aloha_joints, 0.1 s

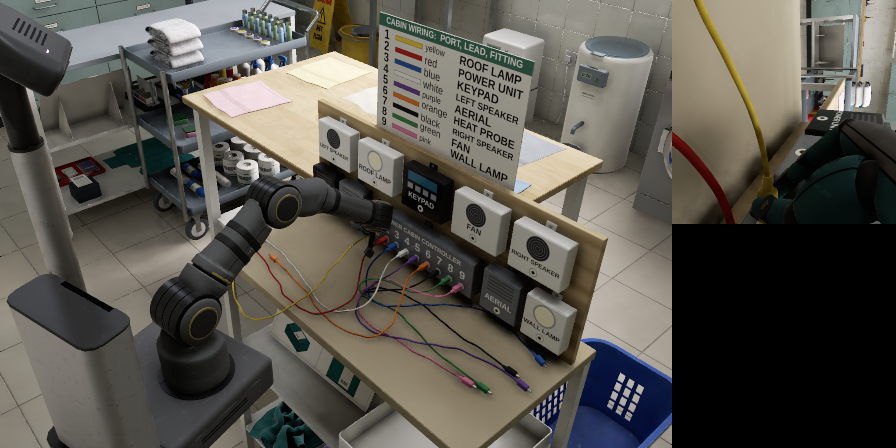R joints 9 52 -8 73 -105 -48 21, 665 -24 69, 63 -8 -77, 12 99 0, 0, tips 18 32 104, 13 49 105, 5 38 53. Torso joints 574. Base. Camera -547 -762 1054, 68 48 -56, 57 -82 -1
[0.149, 0.906, -0.137, 1.279, -1.837, -0.840, 0.360, 0.00, 0.018, 0.032, 0.104, 0.013, 0.049, 0.105, 0.005, 0.038, 0.053, 0.574, 0.000, 0.000, 0.000]

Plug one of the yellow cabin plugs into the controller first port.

[0.156, 0.949, -0.147, 1.204, -1.858, -0.869, 0.380, 0.00, 0.015, 0.061, 0.088, 0.019, 0.020, 0.088, 0.005, 0.038, 0.052, 0.574, 0.000, 0.000, 0.000]
